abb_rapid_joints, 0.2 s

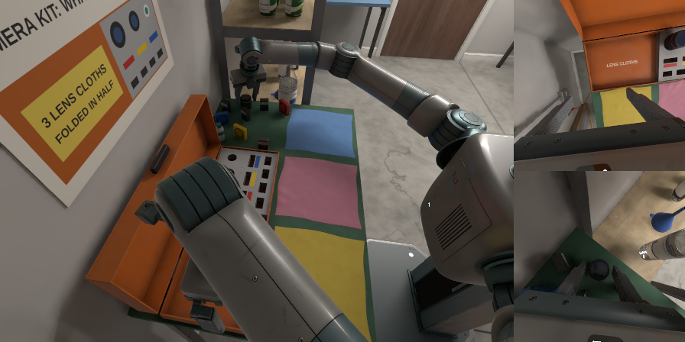R joints 99 47 -88 69 -107 96 -100, 750 -513 841, 17 -29 -94, -87 -49 0, 63. L joints 130 38 -110 81 -60 101 -139, 622 282 1019, 0 0 -100, 0 -100 0, 128. Torso joints 464. Base. Camera 535 423 1503, 12 -64 -76, -99 -16 -2
T_ROB_R: MoveAbsJ [98.8,47.0,-88.3,68.6,-107.2,96.3,-100.5], vmax, fine, tool0;
T_ROB_R: g_MoveTo 63.2;
T_ROB_L: MoveAbsJ [130.2,37.6,-109.9,81.4,-60.3,100.6,-139.0], vmax, fine, tool0;
T_ROB_L: g_MoveTo 128.0;
Set_torso [464.2];
Set_base [0.0,0.0,0.0];

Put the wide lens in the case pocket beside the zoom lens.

T_ROB_R: MoveAbsJ [98.8,46.6,-88.3,68.0,-107.2,96.2,-100.6], vmax, fine, tool0;
T_ROB_R: g_MoveTo 60.2;
Set_base [-0.1,-0.1,0.0];
